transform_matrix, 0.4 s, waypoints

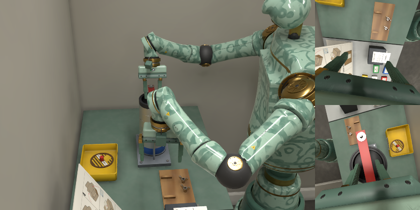R 535 -101 281, -6 33 -94, 98 20 1, 44. L 463 272 268, 0 0 -100, -100 -7 0, 110. Base. Camera 372 1229 1043, 9 -85 -52, -99 -11 1
right matrix: -0.192 0.979 -0.061 0.535 0.921 0.201 0.334 -0.101 0.340 0.008 -0.941 0.281; gripper: 0.044
left matrix: 0.071 -0.997 0.003 0.463 -0.997 -0.071 -0.002 0.272 0.002 -0.003 -1.000 0.268; gripper: 0.110
base: 0.000 0.000 0.000

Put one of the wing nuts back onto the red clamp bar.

right matrix: -0.129 0.990 -0.052 0.491 0.946 0.139 0.294 -0.081 0.298 -0.011 -0.954 0.315
left matrix: 0.071 -0.997 0.003 0.463 -0.997 -0.071 -0.001 0.271 0.002 -0.003 -1.000 0.269
